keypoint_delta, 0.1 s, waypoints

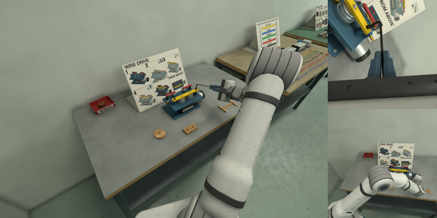R 280 530 744, -51 33 80, 15 -88 46, 4. Base. Camera 696, 0 69 73, 100 0 0

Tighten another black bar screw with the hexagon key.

R462499468548498525551506520 B500500500
